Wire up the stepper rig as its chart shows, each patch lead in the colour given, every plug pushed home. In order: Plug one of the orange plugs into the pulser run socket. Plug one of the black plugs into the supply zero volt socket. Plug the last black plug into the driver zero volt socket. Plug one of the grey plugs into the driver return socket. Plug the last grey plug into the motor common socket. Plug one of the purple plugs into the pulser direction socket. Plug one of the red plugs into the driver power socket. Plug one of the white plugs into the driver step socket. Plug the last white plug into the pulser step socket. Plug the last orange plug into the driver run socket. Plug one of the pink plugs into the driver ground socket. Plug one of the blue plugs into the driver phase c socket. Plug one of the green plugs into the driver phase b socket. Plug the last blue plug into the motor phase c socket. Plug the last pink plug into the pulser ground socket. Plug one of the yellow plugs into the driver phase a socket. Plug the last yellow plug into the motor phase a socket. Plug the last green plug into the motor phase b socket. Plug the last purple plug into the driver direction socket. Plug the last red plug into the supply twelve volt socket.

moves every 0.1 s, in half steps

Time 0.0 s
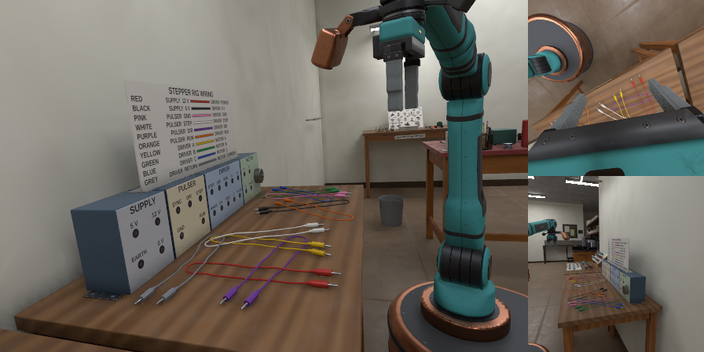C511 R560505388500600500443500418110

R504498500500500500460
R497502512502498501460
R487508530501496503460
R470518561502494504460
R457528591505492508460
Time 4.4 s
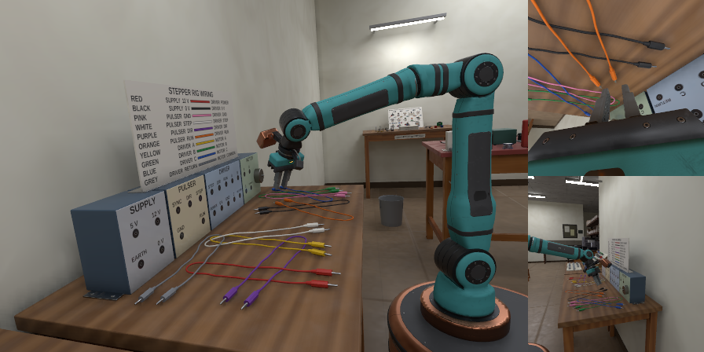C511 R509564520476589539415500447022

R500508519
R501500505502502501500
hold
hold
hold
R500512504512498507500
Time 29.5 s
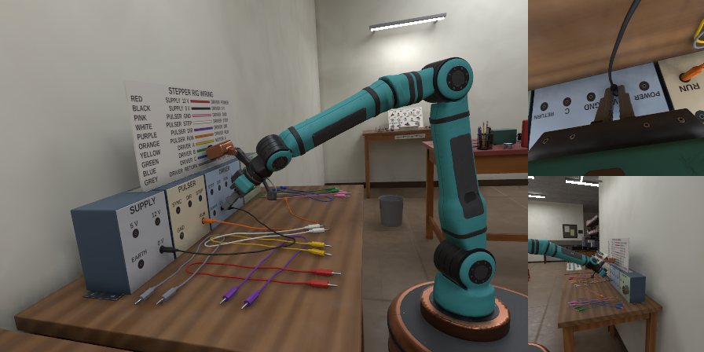C511 R465568490430568522470500405011

R503496502500500500511
hold
hold
R503496499499500502507
R514490497501500503500
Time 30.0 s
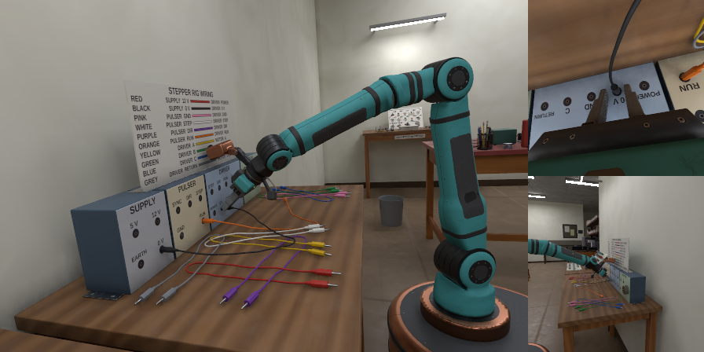C511 R465568490430568521470499405029

R529480490
R553466473501496498500
R572452454499490495500
R579444422498478485500
R578444388494466475500
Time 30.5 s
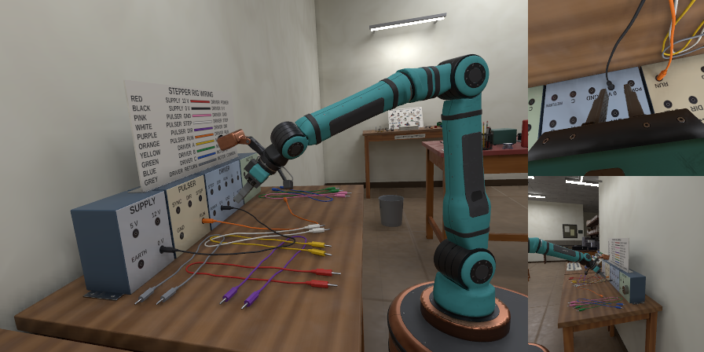C511 R478560480432572516478501402029

R556454359494452464500
R533466343496442456500
R504486337500432449500
R485500335504428446500
R472506341510426448500
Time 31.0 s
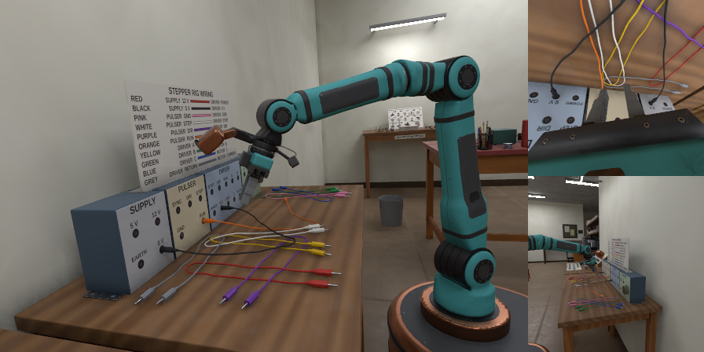C511 R482555446460591492525502403029

R464506346514428450500
R462504354520428451500
R461504355525428454500
R458506363529430459500
R456506371533434464500
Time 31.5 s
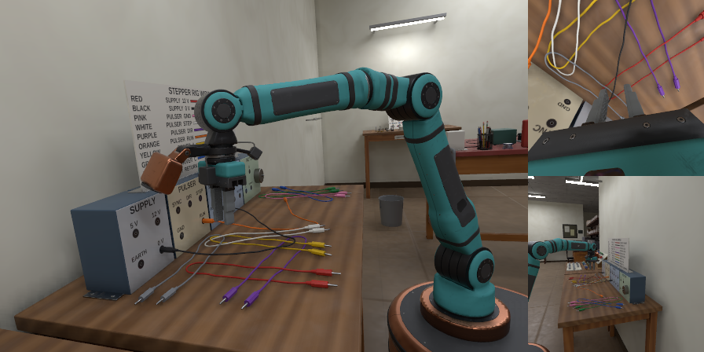C511 R473557414497600499572501431029

R447510387535440469500
R434518404533446476500
R423526422531450479500
R414534437528456484500
R410540448528460489500
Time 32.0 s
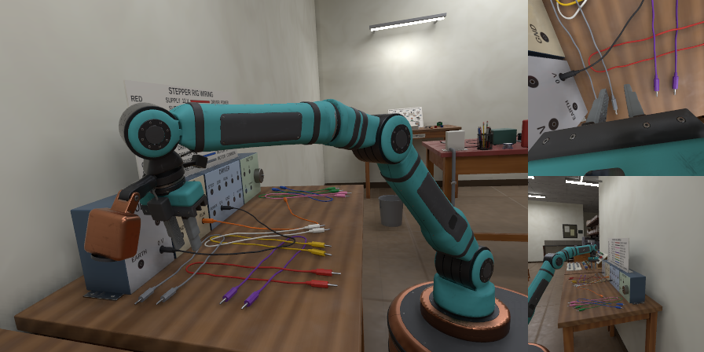C511 R458562394509596525594500465029

R418540462523470493500
R433534476517476494500
R458520489511486497500
R479510497
hold
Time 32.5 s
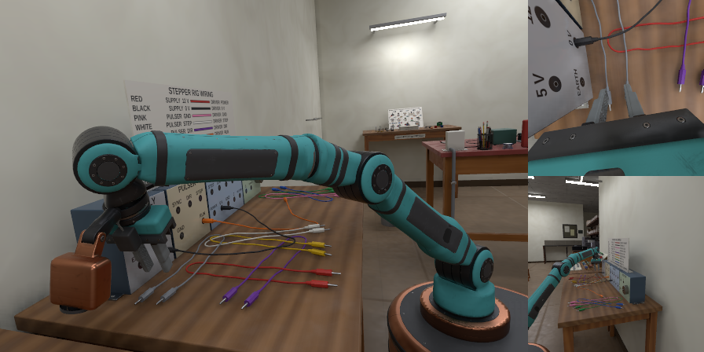C511 R446567389508593536598500479029

hold
hold
R504510493502504501493
R503526490502510501500
R486542492500510500500
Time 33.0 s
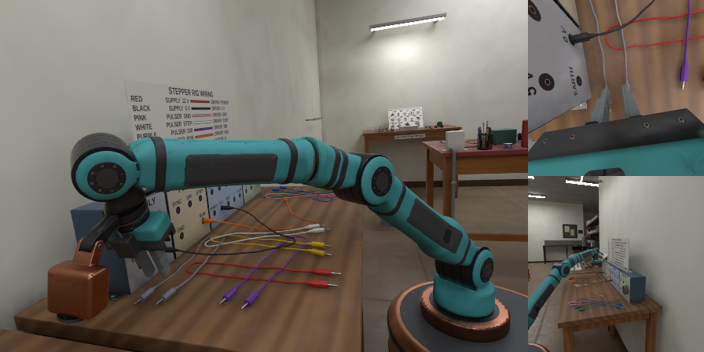C511 R446571388509593537597500475022

R466548498
R464546502
R476538502
R493520500
hold
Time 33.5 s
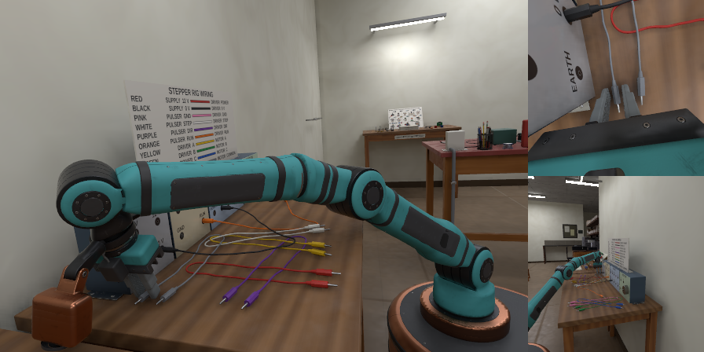C511 R440579388510593536597500474022

hold
hold
hold
R502498501500502500478
hold
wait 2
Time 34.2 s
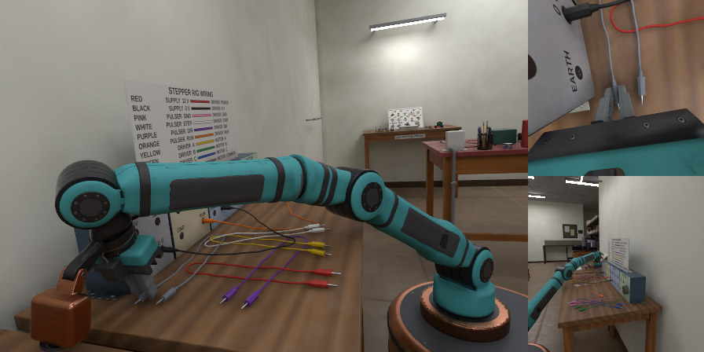C511 R440579388510593536596500473011

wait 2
R512484500
R527470498500504500500
R558466485500516500500
R584476476500528500500
R598490468500536500500
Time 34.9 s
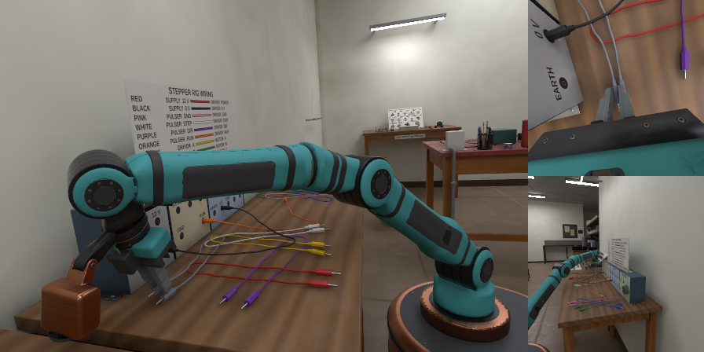C511 R450575385514593535593500463011

R596498469500536500500
R577512476500528500500
R557524483500516500500
R532524489
R516512493499502502514
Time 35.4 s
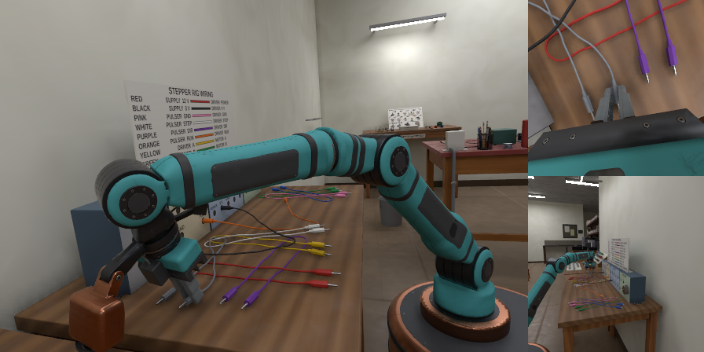C511 R463579381519592533586500449011

R505502499499502502511
hold
hold
R503496499497500501500
R503478499490500506500
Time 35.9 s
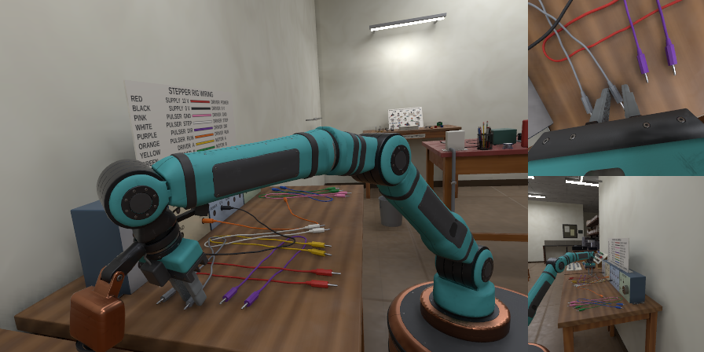C511 R463579381519593532585500448022

R502460497477500514500
R504448500459500526500
R505450503442500535500
R507454504429500544500
R506458506425500548500
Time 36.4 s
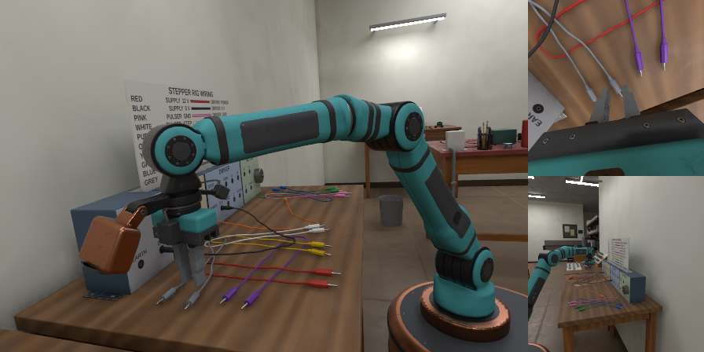C511 R464570381497600495585500448022

R506462506428500546500
R505468508440500539500
R504478505459500526500
R502486504476500516500
hold
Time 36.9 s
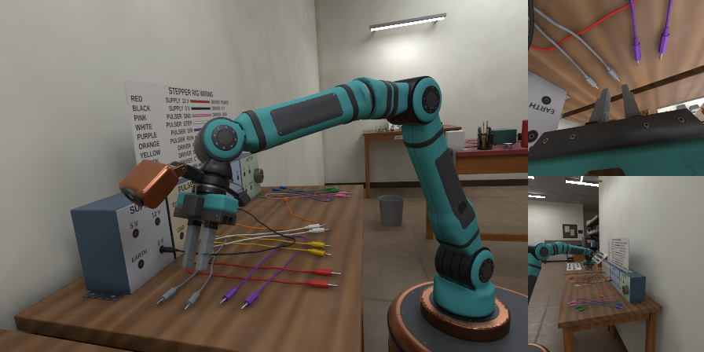C511 R464565382476589461585500448022

hold
hold
R501506498492492505500
R499516497483482509500
R497532493474470512500
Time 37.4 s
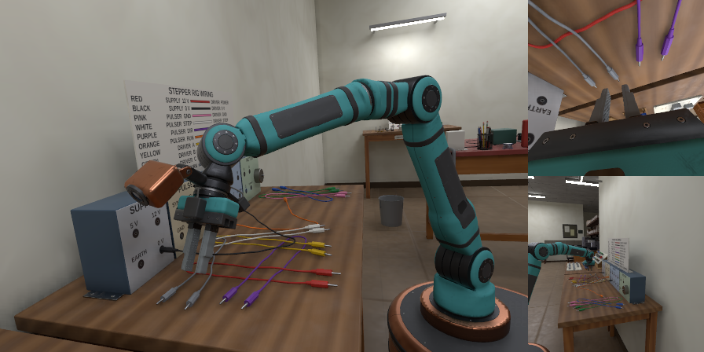C511 R464567381476585453589500454022

R496540491466464514500
R496544491463462515500
R499542495464464513500
R499536497473474510500
R501530498484484504500
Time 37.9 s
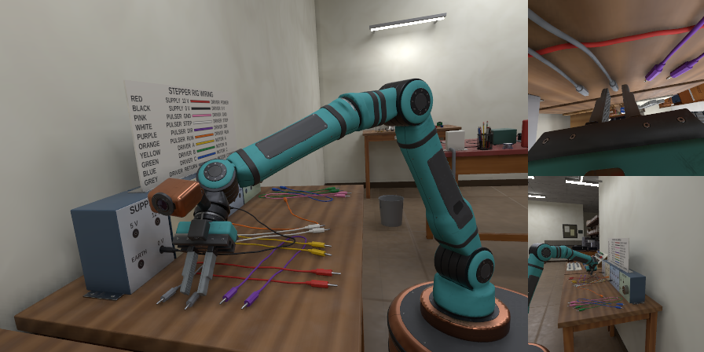C511 R463577380483569429597501478022

R501518498
R503506499497498501478
hold
R502500501500500500500
hold
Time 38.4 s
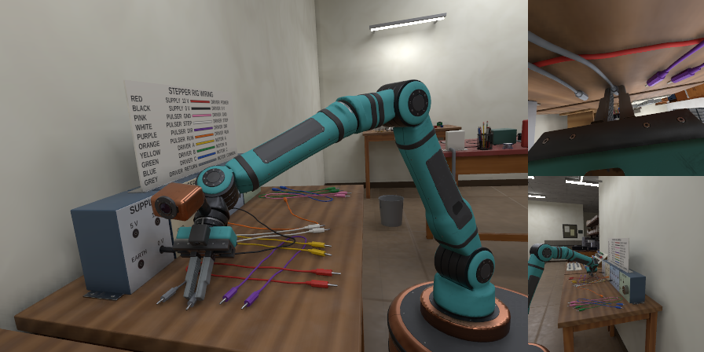C511 R463578379485567427598500480011

hold
hold
hold
R502482501510502499500
R502462501518506497500
R503436507527510493500
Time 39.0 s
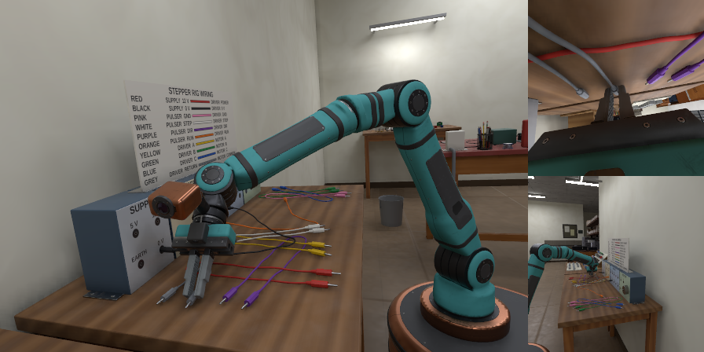C511 R463576380485570430598500479011

R508424519530516492500
R510432550522530494500
R517448580511546497500
R523466614500560500500
R528474636495570504500
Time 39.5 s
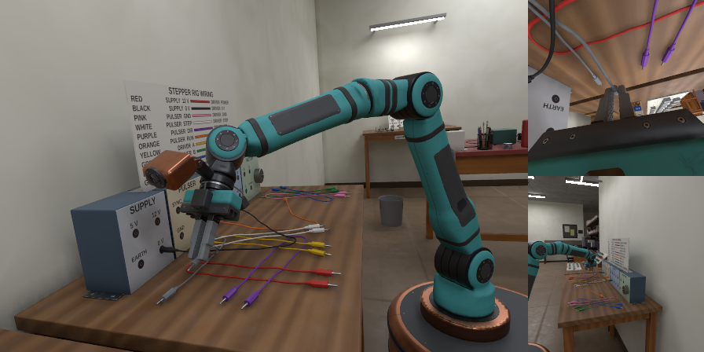C511 R465564392473579446589499454011

R529480650493576508500
R534480658494578510500
R536480661497578510500
R541482662497576510500
R539484661498572511500
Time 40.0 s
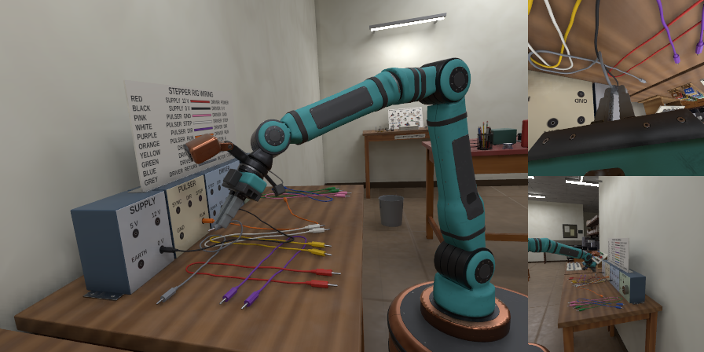C511 R472560426442575467549499413011

R537488660499566509500
R536494659499560509500
R536500661500554507500
R539506661501546505500
R540510659502538504500
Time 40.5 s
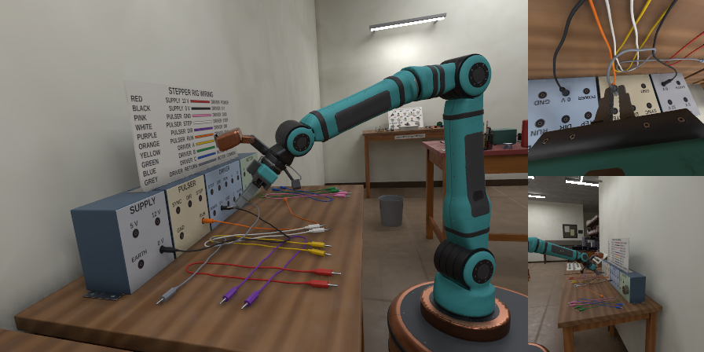C511 R479559462429570495506499400011

R542512656502532504500
R545512655502528504500
R547512656502528504500
R546514658502526504500
R540516655503526502500
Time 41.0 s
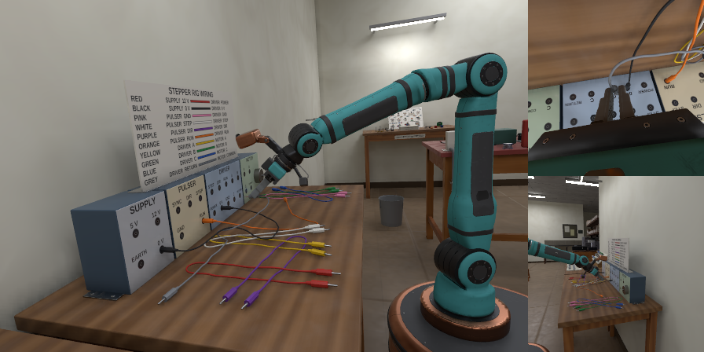C511 R488562496427568511484499401011

R533518648503524502500
R508522626503520502500
R480528600502516501500
R460530567
R455524541
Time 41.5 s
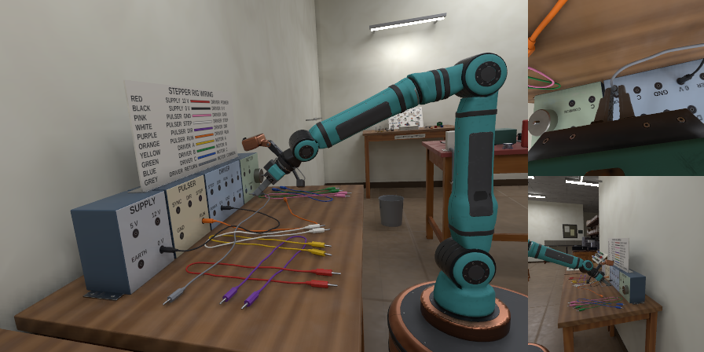C511 R487568522429567522471500404011

R468514518
R484504507
hold
hold
hold
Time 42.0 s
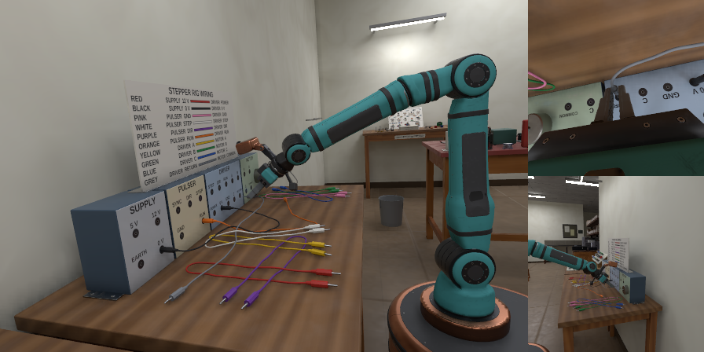C511 R483570524429567522470500404011

hold
R496494502
R491490504498500499500
R488490504
R487492506
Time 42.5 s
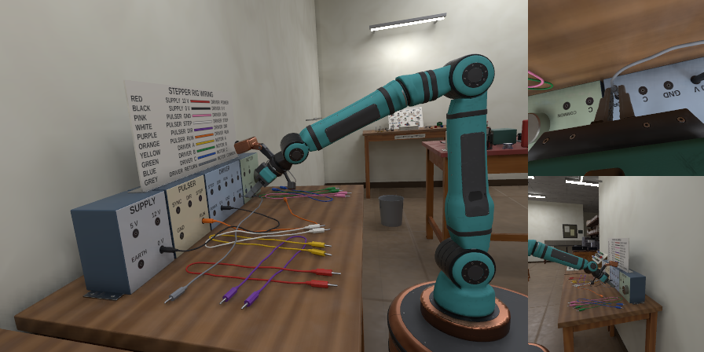C511 R481569525429567522470500405011

R487494506
R485496505
hold
hold
hold
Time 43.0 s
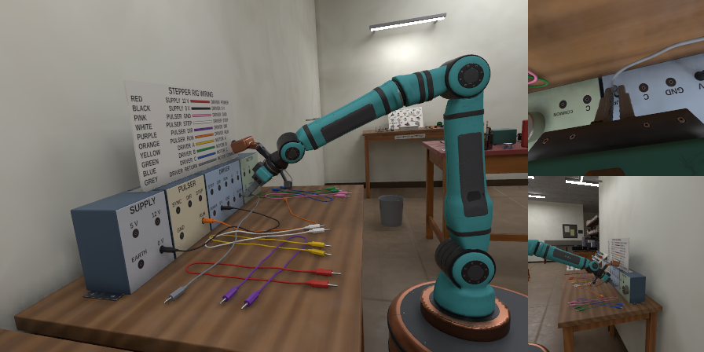C511 R479569526429567522470500405011

hold
hold
R493500503
R485500505
R479500508
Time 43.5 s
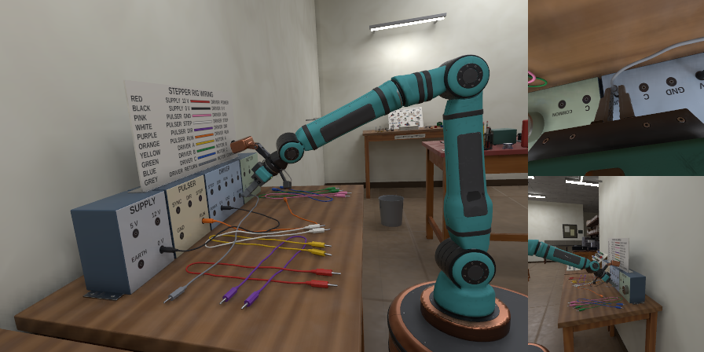C511 R478569526429567522470500404011

R479500508
R483500506
R489500503502502501500
R495500501
R500500500
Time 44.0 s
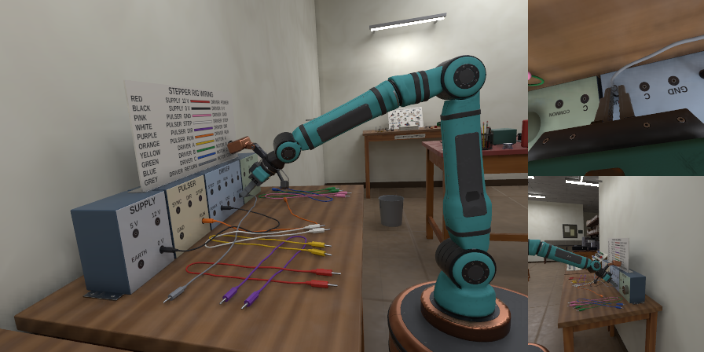C511 R476569526430568522470500405011

hold
hold
hold
R503496499
hold
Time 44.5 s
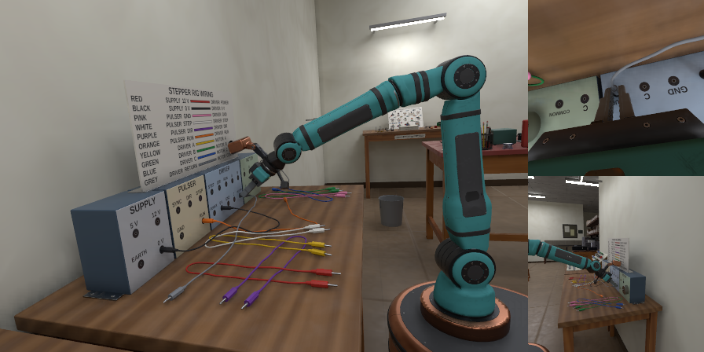C511 R476569526430567523470500405011

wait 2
R503496499500500500515
R503496499500500500511
hold
R502498501
hold
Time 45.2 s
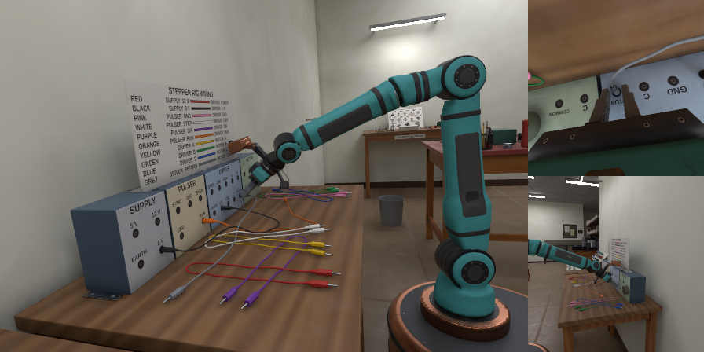C511 R476569526430568523470500405022

R515490498
R531482491
R544472473500498500500
R545468452500494500500
R523474418499490497500
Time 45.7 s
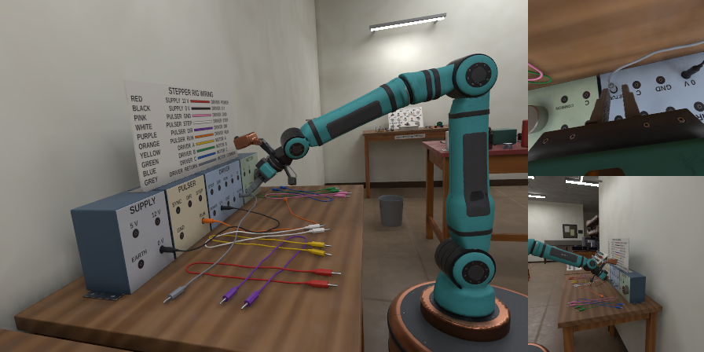C511 R483564521429568521471500404022

R499484385498486496500
R474494361499482495500
R463498352499480495500
R460496345499478495500
R460498341497478493500
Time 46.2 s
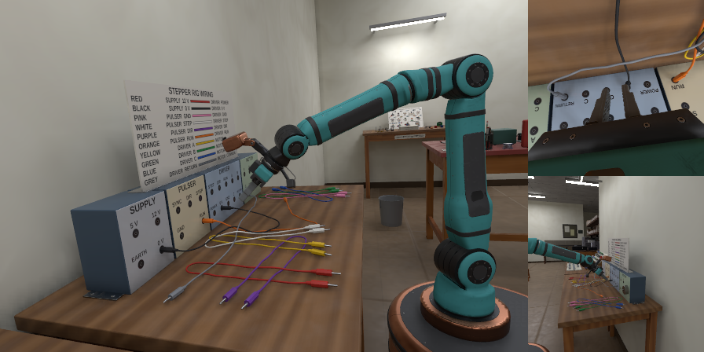C511 R477563490430571511485501401022

R461498339497474493500
R460500341497472493500
R462500342498466492500
R463500340499462490500
R465500337500454488500
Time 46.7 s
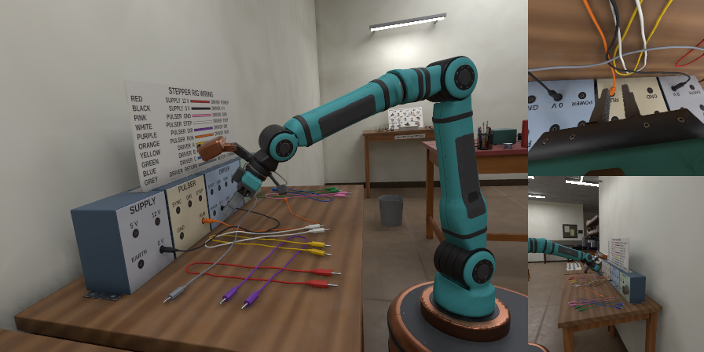C511 R469564454434575495508501400022

R464498334500448488500
R463498336501442487500
R464498339502438485500
R464500341505434484500
R465500340506434485500
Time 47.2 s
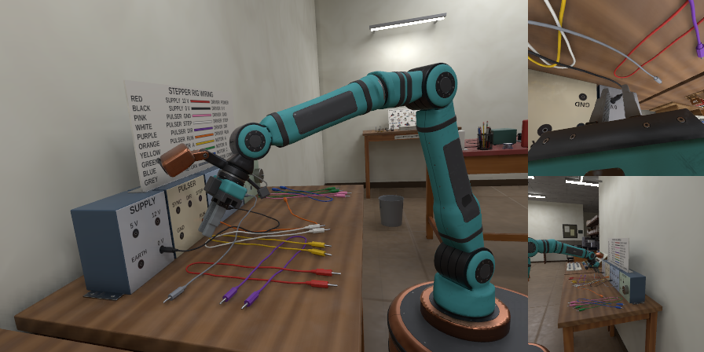C511 R461564418451583472551501414022

R468500343508436486500
R472500353507440488500
R477498379506450490500
R482498410504462493500
R488496446502476497500
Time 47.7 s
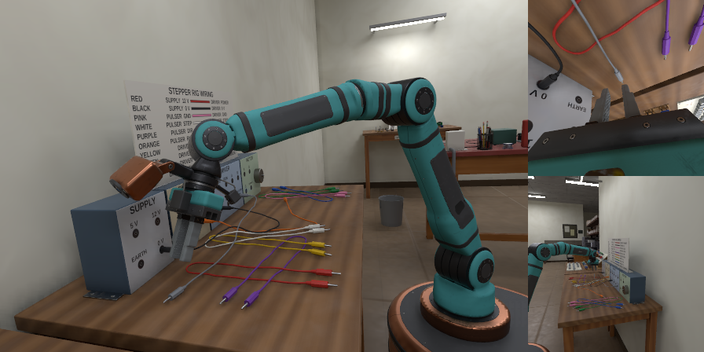C511 R455565390471588463580501440022

R495496474
hold
R501496498
hold
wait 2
R502512497489494507500
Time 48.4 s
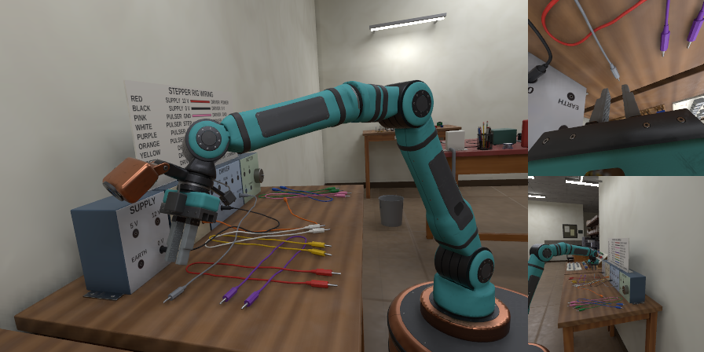C511 R454565388473588462582500442022

R501528491477488514500
R497548489463482522500
R493554489457480525500
R493552491463484522500
R498542496475490515500
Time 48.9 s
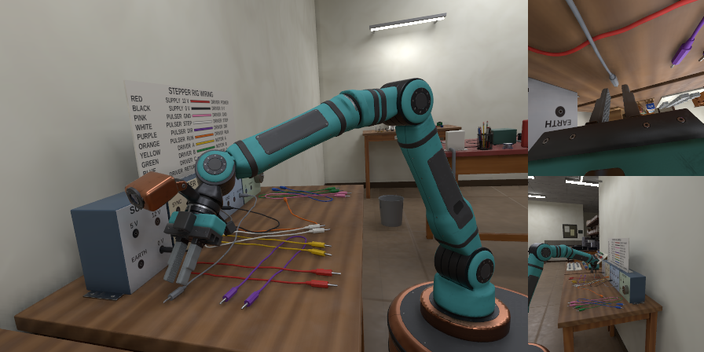C511 R453575386467572438588500453022

R502526497
R505510499495498504478
hold
hold
hold
hold
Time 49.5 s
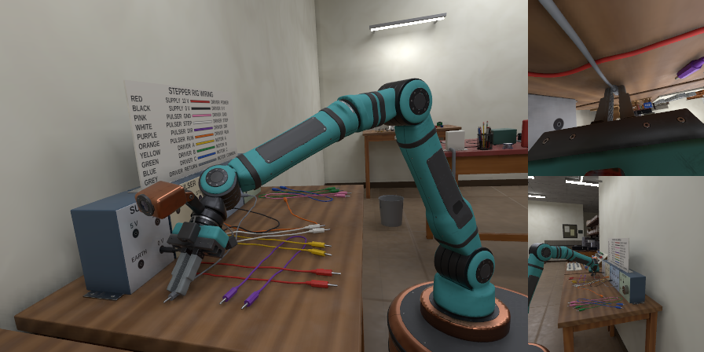C511 R453578385466567434589500455011

hold
R501480498508502495500
R501460498515504490500
R502438504524508487500
R506428517527512486500
R514430550521524489500
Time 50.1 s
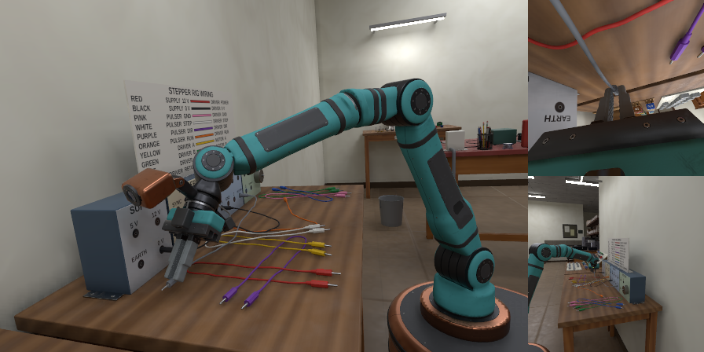C511 R453570386469577444587500451011

R526440585510534494500
R538452620502544501500
R544458641498550503500
R545462648497554505500
R544462652496554507500
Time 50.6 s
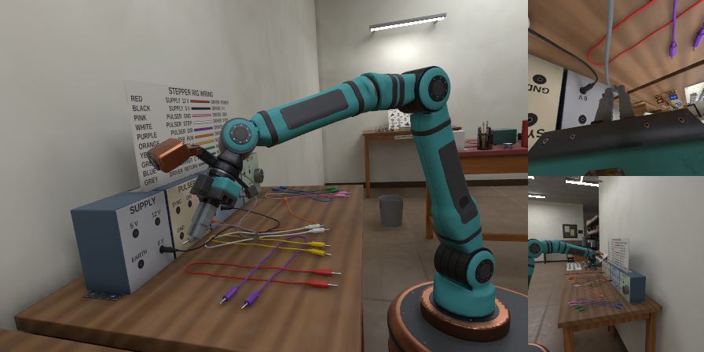C511 R460559411454578458567499426011

R544462652498554508500
R546464653498554508500
R547464652498554508500
R547466652499554509500
R550472654500550507500
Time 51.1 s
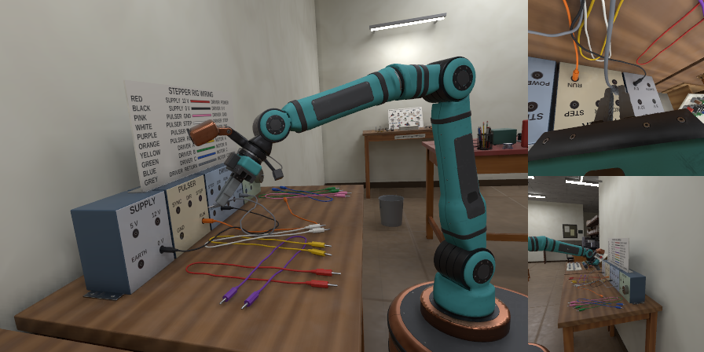C511 R469552445436574478531499405011

R551480656500546507500
R551492656501542505500
R551500656501538505500
R551512652502532504500
R552520650502526504500
